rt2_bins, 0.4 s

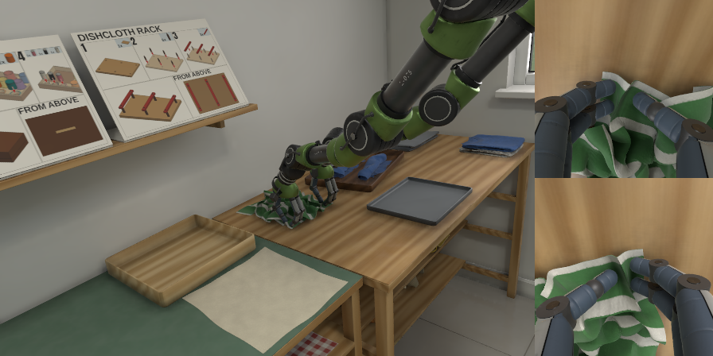R 698 -102 18, -1 0 -100, -100 -1 1, 12, tips 0 -15 145, 12 15 147, -12 14 147. L 699 82 17, -1 -1 -100, 99 14 -1, 18, tips 0 18 145, 12 -16 146, -12 -17 146. Base. Camera -183 953 635, 69 -63 -35, -70 -70 -12

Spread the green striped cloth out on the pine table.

0 128 128 128 128 128 128 254 128 132 128 128 124 128 128 124 128 128 128 128 128 128 128 243 128 124 129 128 131 129 128 131 129 128 128 128
